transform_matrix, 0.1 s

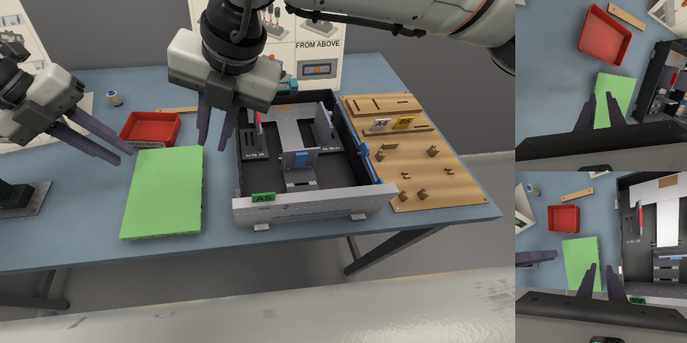R 419 45 143, 10 27 -96, -22 -93 -29, 24. L 454 241 84, 0 -43 -91, 36 -85 40, 24. Base. Head -6 56. Camera 141 -7 446, 56 -5 -83, -10 -100 0
right matrix: 0.969 -0.223 0.105 0.419 -0.244 -0.932 0.270 0.045 0.037 -0.287 -0.957 0.143; gripper: 0.024
left matrix: 0.935 0.355 0.004 0.454 0.323 -0.845 -0.425 0.241 -0.148 0.399 -0.905 0.084; gripper: 0.024
base: 0.000 0.000 0.000
head: -0.098 0.978

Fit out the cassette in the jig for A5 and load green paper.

right matrix: 0.958 -0.286 0.033 0.443 -0.278 -0.888 0.366 0.066 -0.076 -0.360 -0.930 0.126
